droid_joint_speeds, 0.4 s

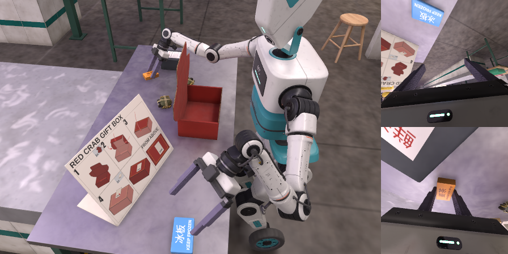R joints 56 30 18 39 28 -85 -61, 643 -511 20, 45 24 -86, -47 88 0, 49. L joints 16 55 31 120 44 -106 23, 451 549 256, 66 30 -69, -43 91 -1, 128. Torso joints 321. Base. Camera 446 980 981, -2 -73 -69, -100 3 0

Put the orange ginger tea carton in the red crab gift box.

[0.05, 0.01, -0.03, 0.14, -0.01, -0.17, 0.09, 0.70, 0.00, 0.00, 0.00, 0.00, 0.00, 0.00, 0.00, 0.00, 0.000, 0.000, 0.000, 0.000]
